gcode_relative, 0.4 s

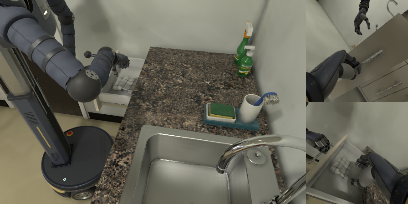R 378 -11 958, 7 16 -98, 40 90 17, 45, tips 15 17 124, 21 77 125, 4 77 125, -13 77 121, -28 79 109. L 272 158 799, 76 -31 -58, -53 22 -82, 0, tips 16 -43 123, 22 -54 126, 4 -50 126, -13 -55 122, -27 -59 109. Base. Camera 381 -913 1589, 14 70 -70, 98 -20 0

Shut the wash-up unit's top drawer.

T1 G91 G1 X-4.4 Y-11.1 Z23.3 A0.0 B0.0 C0.0 S45.7
